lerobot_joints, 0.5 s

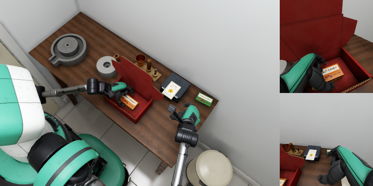R joints 65 96 -62 117 91 -39 46, 483 -334 1035, 13 50 -86, 97 -23 2, 42, tips 16 7 124, 15 86 125, 7 43 74, -10 40 66, -22 39 60. L joints 23 15 -46 115 9 -73 63, 436 -72 876, 0 -47 -88, -100 0 0, 43, tips 15 -7 125, 15 -86 126, 6 -43 73, -10 -40 66, -21 -39 58. Torso joints 275. Base. Camera 121 -411 1882, 34 28 -90, 63 -78 0
{"right_j1.pos": 65.2, "right_j2.pos": 96.4, "right_j3.pos": -62.1, "right_j4.pos": 117.5, "right_j5.pos": 90.6, "right_j6.pos": -38.9, "right_j7.pos": 45.9, "right_grip.pos": 44, "right_thumb_x.pos": 15.6, "right_thumb_y.pos": 7.4, "right_thumb_z.pos": 124.4, "right_index_x.pos": 15.0, "right_index_y.pos": 86.1, "right_index_z.pos": 125.4, "right_middle_x.pos": 6.5, "right_middle_y.pos": 43.5, "right_middle_z.pos": 74.4, "right_ring_x.pos": -9.9, "right_ring_y.pos": 40.3, "right_ring_z.pos": 66.0, "right_little_x.pos": -21.7, "right_little_y.pos": 39.2, "right_little_z.pos": 59.9, "left_j1.pos": 22.8, "left_j2.pos": 15.3, "left_j3.pos": -46.0, "left_j4.pos": 115.3, "left_j5.pos": 9.0, "left_j6.pos": -72.6, "left_j7.pos": 62.9, "left_grip.pos": 44, "left_thumb_x.pos": 15.0, "left_thumb_y.pos": -7.0, "left_thumb_z.pos": 124.6, "left_index_x.pos": 14.6, "left_index_y.pos": -86.1, "left_index_z.pos": 125.7, "left_middle_x.pos": 6.3, "left_middle_y.pos": -43.3, "left_middle_z.pos": 73.4, "left_ring_x.pos": -10.2, "left_ring_y.pos": -40.2, "left_ring_z.pos": 65.6, "left_little_x.pos": -21.3, "left_little_y.pos": -38.9, "left_little_z.pos": 58.4, "t1.pos": 275.2, "forward.pos": 0.0, "left.pos": 0.0, "turn_left.pos": 0.0}

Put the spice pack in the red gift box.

{"right_j1.pos": 65.4, "right_j2.pos": 77.4, "right_j3.pos": -61.6, "right_j4.pos": 102.5, "right_j5.pos": 72.1, "right_j6.pos": -50.1, "right_j7.pos": 37.9, "right_grip.pos": 45, "right_thumb_x.pos": 15.5, "right_thumb_y.pos": 6.5, "right_thumb_z.pos": 124.3, "right_index_x.pos": 15.0, "right_index_y.pos": 86.8, "right_index_z.pos": 125.4, "right_middle_x.pos": 6.6, "right_middle_y.pos": 43.4, "right_middle_z.pos": 74.9, "right_ring_x.pos": -9.7, "right_ring_y.pos": 40.2, "right_ring_z.pos": 66.5, "right_little_x.pos": -21.0, "right_little_y.pos": 39.2, "right_little_z.pos": 60.3, "left_j1.pos": 27.3, "left_j2.pos": 18.2, "left_j3.pos": -39.1, "left_j4.pos": 126.9, "left_j5.pos": 18.8, "left_j6.pos": -86.3, "left_j7.pos": 60.5, "left_grip.pos": 32, "left_thumb_x.pos": 15.2, "left_thumb_y.pos": -16.0, "left_thumb_z.pos": 124.6, "left_index_x.pos": 15.3, "left_index_y.pos": -77.8, "left_index_z.pos": 125.7, "left_middle_x.pos": 6.3, "left_middle_y.pos": -43.6, "left_middle_z.pos": 73.3, "left_ring_x.pos": -10.2, "left_ring_y.pos": -40.1, "left_ring_z.pos": 64.7, "left_little_x.pos": -20.7, "left_little_y.pos": -39.1, "left_little_z.pos": 58.0, "t1.pos": 275.6, "forward.pos": 0.0, "left.pos": 0.1, "turn_left.pos": 0.0}
